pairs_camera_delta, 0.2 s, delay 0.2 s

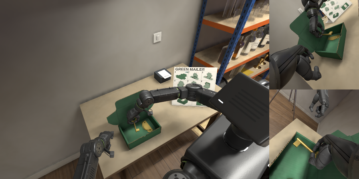R -7 210 894, 9 73 67, -95 27 -16, 0, tips 16 29 90, 16 44 91, 5 38 53, -9 36 47, -18 35 43. L -128 287 781, 10 63 77, -19 77 -61, 15, tips 14 -20 90, 14 -59 92, 5 -36 62, -9 -34 55, -18 -33 50. Base. Camera 1672, -8 -73 -68

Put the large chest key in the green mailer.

R: position x=-15 y=+72 z=+65 rotation rx=+0.2 ry=-0.8 rz=+0.2 thumb thumb_x=+1 thumb_y=+8 thumb_z=-4 index index_x=+1 index_y=-7 index_z=-5 middle middle_x=+0 middle_y=+0 middle_z=+0 ring ring_x=+0 ring_y=-1 ring_z=+0 little little_x=+0 little_y=+0 little_z=+0 | L: position x=+0 y=+0 z=+0 rotation rx=+0.1 ry=+0.0 rz=+0.0 grip=-1 thumb thumb_x=+0 thumb_y=+0 thumb_z=+0 index index_x=+0 index_y=+0 index_z=+0 middle middle_x=+0 middle_y=+0 middle_z=+0 little little_x=+0 little_y=+0 little_z=+0 | base forward=+0 left=+0 turn_left=+0.0
